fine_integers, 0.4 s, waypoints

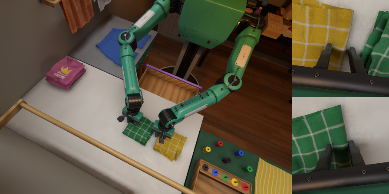R 792 -159 798, 19 5 -98, -12 -99 -7, 35. L 795 27 796, 18 6 -98, -3 -100 -7, 36. Base. Camera 1068 -25 1664, -48 -13 -87, -42 91 9
79212,-15923,79799,-30590,1969,-2885,3495,79535,2750,79584,-30622,511,-2716,3571,0,0,0

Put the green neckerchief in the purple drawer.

79310,-15837,79384,-30599,1968,-2910,3495,79539,2766,79306,-30624,511,-2716,3571,-6,2,1
